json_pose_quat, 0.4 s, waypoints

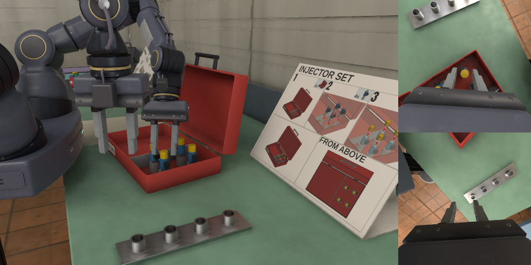R 310 -311 182, -1 -1 -100, 96 -27 0, 40. L 396 -105 83, -11 -40 -91, -96 27 0, 36. Base. Camera 364 -840 382, 15 93 -33, 99 -17 -1
{"right": {"position": [0.310, -0.311, 0.182], "rotation": [0.001, 0.798, 0.603, -0.005], "gripper": 0.040}, "left": {"position": [0.396, -0.105, 0.083], "rotation": [0.169, 0.589, -0.780, 0.128], "gripper": 0.036}, "base": [0.000, 0.000, 0.000]}

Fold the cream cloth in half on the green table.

{"right": {"position": [0.310, -0.310, 0.182]}, "left": {"position": [0.401, -0.089, 0.134]}}
